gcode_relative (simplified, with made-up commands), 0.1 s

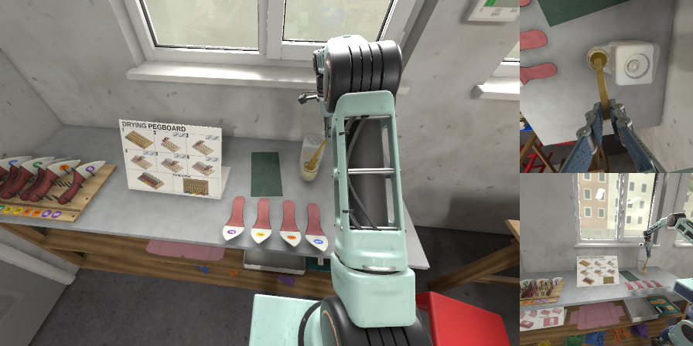R 665 -55 246, 3 -26 -96, 100 9 1, 13. Base. Head 6 49. Camera -2 143 762, 66 7 -75, 10 -99 0

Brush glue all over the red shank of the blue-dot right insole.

G91 G1 X0.0 Y0.4 Z0.8 A0.0 B0.0 C0.0 S9.2
